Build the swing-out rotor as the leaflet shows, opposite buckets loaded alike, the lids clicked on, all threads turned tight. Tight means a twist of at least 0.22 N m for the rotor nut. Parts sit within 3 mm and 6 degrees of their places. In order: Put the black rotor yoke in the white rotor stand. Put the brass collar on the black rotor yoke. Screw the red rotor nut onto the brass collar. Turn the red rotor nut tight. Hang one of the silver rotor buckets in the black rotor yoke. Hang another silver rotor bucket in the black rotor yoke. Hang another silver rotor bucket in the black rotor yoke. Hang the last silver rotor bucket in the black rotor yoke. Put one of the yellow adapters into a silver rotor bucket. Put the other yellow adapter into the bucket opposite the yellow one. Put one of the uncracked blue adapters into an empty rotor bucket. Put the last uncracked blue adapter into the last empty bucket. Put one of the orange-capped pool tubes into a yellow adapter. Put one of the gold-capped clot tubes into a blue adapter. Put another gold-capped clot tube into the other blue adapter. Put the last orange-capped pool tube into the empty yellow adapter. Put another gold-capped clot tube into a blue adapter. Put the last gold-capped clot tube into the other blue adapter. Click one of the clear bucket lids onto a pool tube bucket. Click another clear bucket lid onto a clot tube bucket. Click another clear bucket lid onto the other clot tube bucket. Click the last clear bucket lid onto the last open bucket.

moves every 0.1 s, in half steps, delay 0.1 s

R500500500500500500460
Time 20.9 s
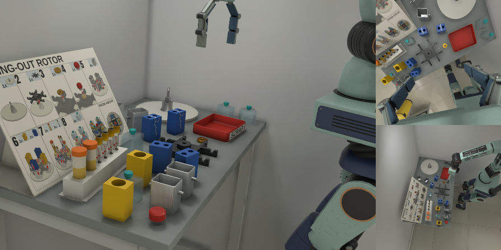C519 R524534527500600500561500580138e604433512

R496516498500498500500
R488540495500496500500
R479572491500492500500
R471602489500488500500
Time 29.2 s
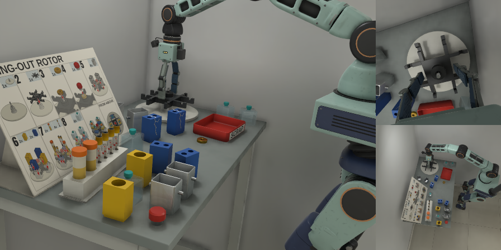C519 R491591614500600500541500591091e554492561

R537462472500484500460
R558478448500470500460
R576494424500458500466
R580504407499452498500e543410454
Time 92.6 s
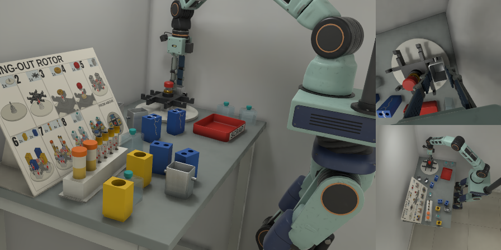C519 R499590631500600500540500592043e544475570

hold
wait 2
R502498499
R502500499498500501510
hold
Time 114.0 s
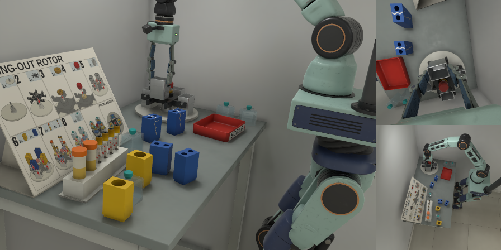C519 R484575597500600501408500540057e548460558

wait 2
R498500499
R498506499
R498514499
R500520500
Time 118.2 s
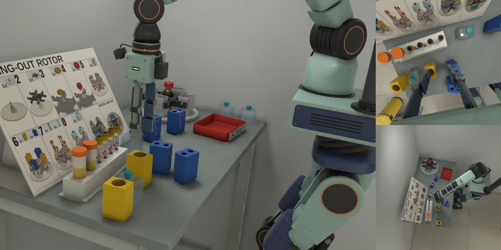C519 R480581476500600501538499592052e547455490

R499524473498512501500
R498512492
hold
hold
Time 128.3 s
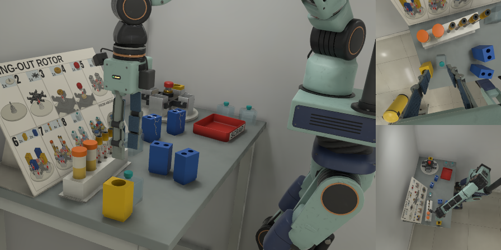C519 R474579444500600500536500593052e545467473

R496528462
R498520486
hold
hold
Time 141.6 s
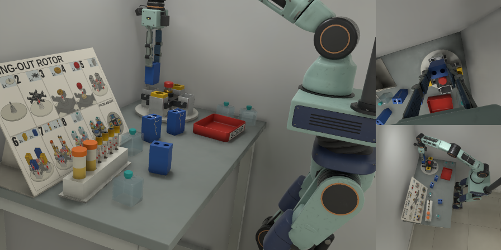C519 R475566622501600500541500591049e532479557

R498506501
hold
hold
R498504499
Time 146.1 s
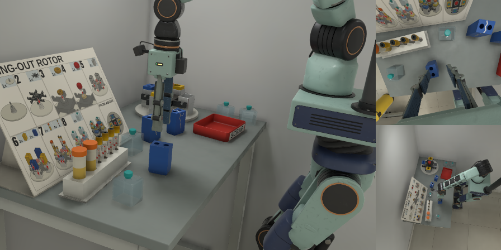C519 R491581493500600501526499597052e554450489

R501518487
hold
R500500500
hold
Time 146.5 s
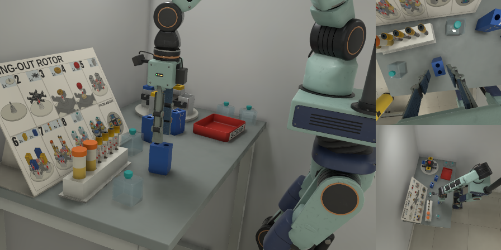C519 R492585489500600501525499597052e553452486

R501502502
R501516502
R502532501501500502500
R501532502
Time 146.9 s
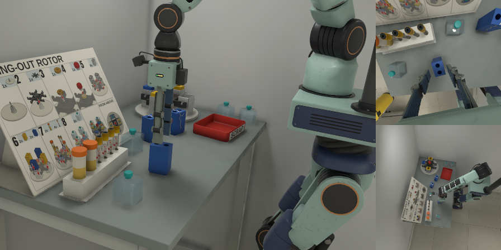C519 R492586489500600500525500597052e552452486

R501522502498498501473
hold
R500504500500500500500
hold
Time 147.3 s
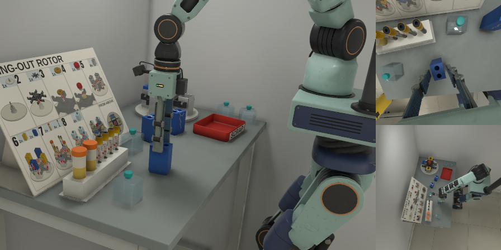C519 R492592489500600500524500597046e549455486

R500500500
hold
R500496500
R501476504500502500500
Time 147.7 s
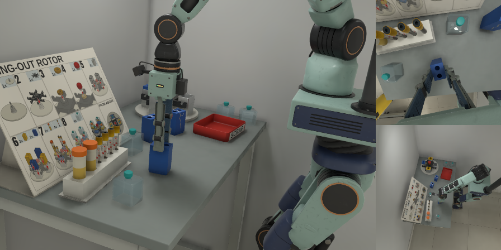C519 R492592489500600500525500597036e549455486

R501452512500506500500
R507432542500518500500
R510428574500530500500
R513438598500542500500
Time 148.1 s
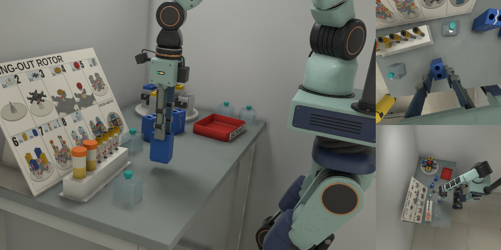C519 R493582493499600500531500595036e554449489

R516456612499548498500e519478532
R516470618501550498500
R514478619502550499500
R517482620502550499500
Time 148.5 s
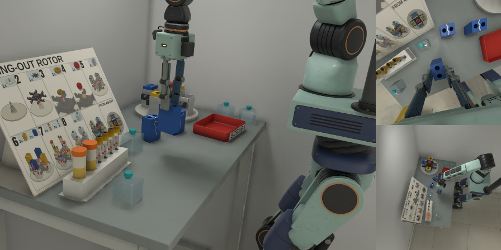C519 R496572517500600499562501579036e559444498

R517484622502552499500
R517484622501552498500
R517484622502552499500
R517484622500552500500
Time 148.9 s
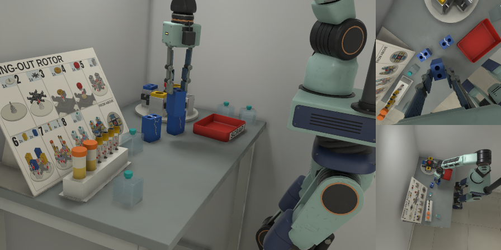C519 R500568544500600500587500549036e557443506

R516484620500550500500e467518532
R515486622502550499500
R515486622502552499500
R517486622502552499500
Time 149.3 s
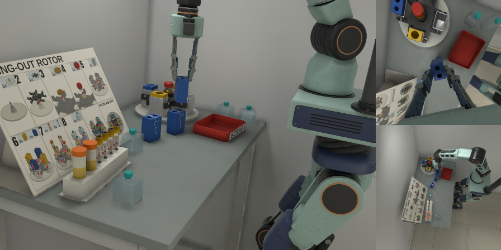C519 R503564570501600499599499511036e550447514

R517488622502550501500
R517500614502548501500
R516512602502542499500
R510524568502528499500e467536538
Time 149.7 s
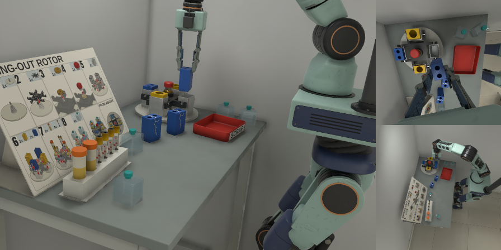C519 R507562597500600499596499473036e542454526

R502528531502514501500e478524517
R500518508
hold
hold
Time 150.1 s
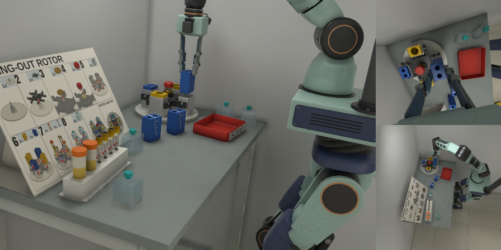C519 R509567606500600500591500459036e537460532

hold
R500508500
R502516499
R502524499
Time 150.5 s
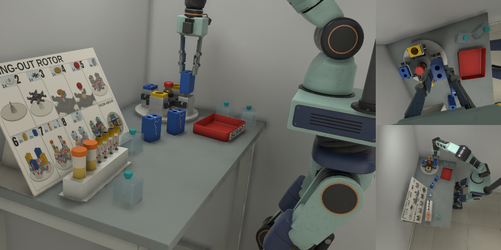C519 R508568606500600500591500459036e536460532

R502528499
R500542500
R500552500
R500556500
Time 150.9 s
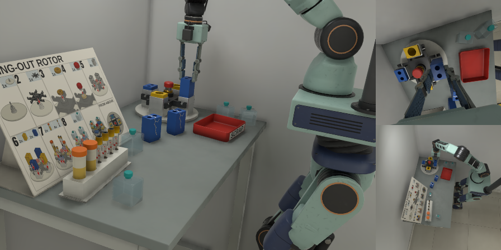C519 R509575606500600500591500459036e534462534

R500550500
R500536500
R500520500
R500508500
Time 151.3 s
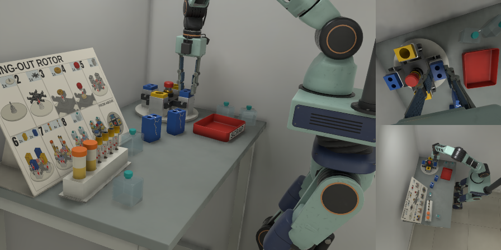C519 R509586606500600500591500459036e531467536

hold
hold
R500500500500500500510
hold
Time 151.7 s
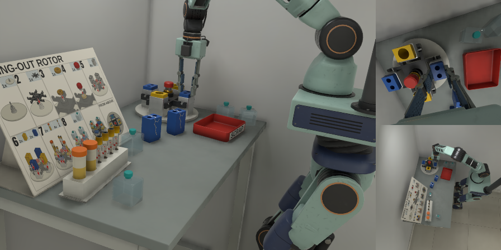C519 R509587606500600500591500459036e531468537

hold
hold
R499498498
R500486500
R498472494500500500503
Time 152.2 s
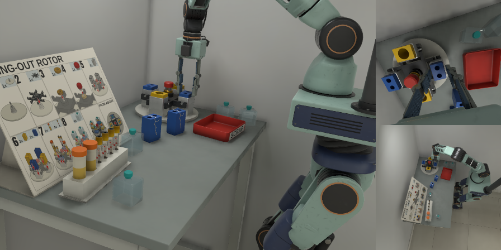C519 R509587606500600500591500459046e531467537

R488464470500496500500
R475466440500494500500e510476447
R464476408500490500500e509476429
R454488386499486498500
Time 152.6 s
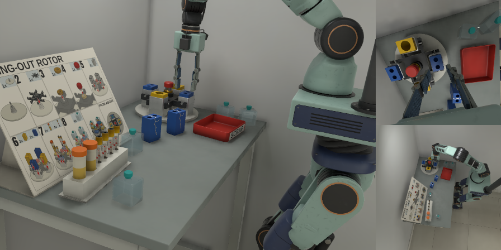C519 R506580600500600500592500462049e533463530

R452492378499486498500
R452494378500486500500
R452494380498488501500
R452494380498486501500e512496432
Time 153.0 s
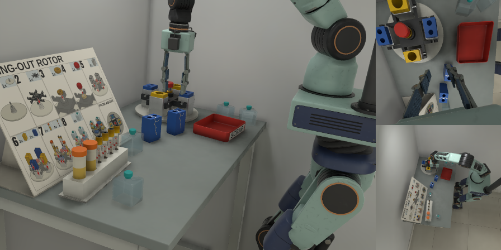C519 R496578574500600501596500472049e537458513

R452494378500486500500e512500432
R452494378500486500500e515502440
R450494379498486501500e514504444
R450494379498486501500
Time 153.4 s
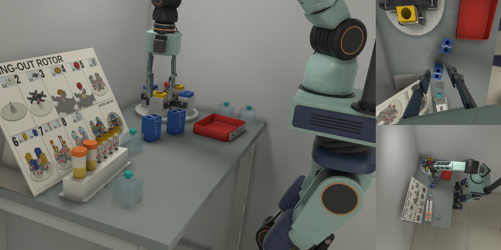C519 R485576547500600501598500482049e540457498

R452494380499486498500
R452494378500486500500
R452494380498486501500
R453492382498486501500
